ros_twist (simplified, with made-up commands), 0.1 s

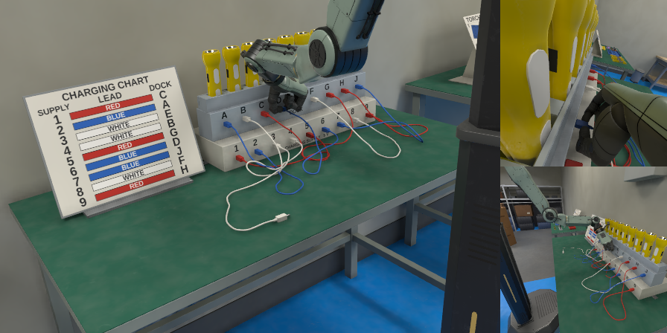R 631 -344 118, 36 -14 -92, -35 -94 0, 0, tips 19 42 129, 24 68 132, 8 54 76, -13 52 67. Base. Camera -315 828 599, 63 -67 -40, -75 -66 -7

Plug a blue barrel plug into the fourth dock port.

twist: {linear: {x: 0.000, y: 0.000, z: 0.000}, angular: {x: 0.00, y: 0.00, z: 0.00}}
gripper: {position: 0.000}
thumb: {thumb_x: -0.016, thumb_y: -0.036, thumb_z: 0.010}
index: {index_x: -0.005, index_y: 0.041, index_z: 0.015}
middle: {middle_x: 0.000, middle_y: 0.000, middle_z: 0.000}
ring: {ring_x: 0.000, ring_y: 0.000, ring_z: 0.000}
cmd_vel: {linear: {x: 0.000, y: 0.000}, angular: {z: 0.00}}
